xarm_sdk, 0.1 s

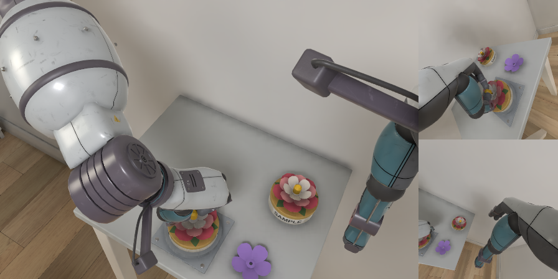R 592 -413 1141, 0 0 -100, 100 0 0, 119, tips 21 -14 152, 30 130 154, 6 130 155. L 554 -186 870, 10 21 -97, -88 47 1, 3, tips 24 -40 133, 27 -71 135, 9 -54 89. Camera 310 -382 1459, 52 36 -77, 61 -79 4
right.set_servo_cartesian([591.8, -412.7, 1141.4, 180.0, 0.0, 90.0])
right.set_gripper_position(850)
right.move_thumb(21.3, -13.5, 151.9)
right.move_index(30.0, 129.6, 153.6)
right.move_middle(5.7, 130.3, 154.5)
left.set_servo_cartesian([554.2, -186.5, 869.7, 179.5, 13.5, -118.1])
left.set_gripper_position(19)
left.move_thumb(24.2, -39.8, 133.1)
left.move_index(27.0, -71.4, 135.0)
left.move_middle(8.9, -54.4, 88.9)

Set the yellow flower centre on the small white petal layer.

right.set_servo_cartesian([591.8, -412.7, 1141.3, 180.0, 0.0, 90.0])
left.set_servo_cartesian([554.9, -185.4, 868.0, 179.4, 13.5, -118.1])
left.set_gripper_position(1)
left.move_thumb(24.5, -41.6, 132.4)
left.move_index(27.0, -69.7, 134.2)
left.move_middle(8.8, -54.4, 89.1)
